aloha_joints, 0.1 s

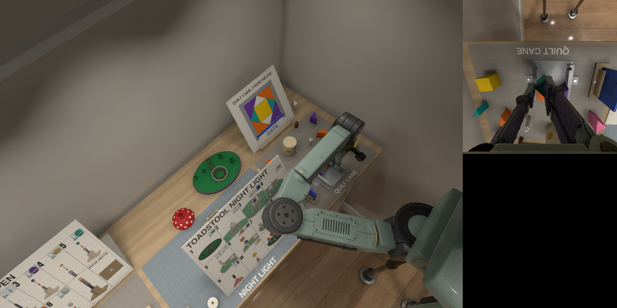R joints -38 104 77 132 71 87 91, 519 -189 91, -1 -6 -100, 11 99 -6, 16. Torso joints 613. Base. Camera 392 419 1119, 40 -33 -86, -76 -63 -11
[-0.664, 1.809, 1.349, 2.299, 1.244, 1.513, 1.593, 0.14, 0.613, 0.000, 0.000, 0.000]

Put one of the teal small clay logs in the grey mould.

[-0.664, 1.780, 1.410, 2.322, 1.306, 1.478, 1.585, 0.07, 0.613, 0.000, 0.000, 0.000]
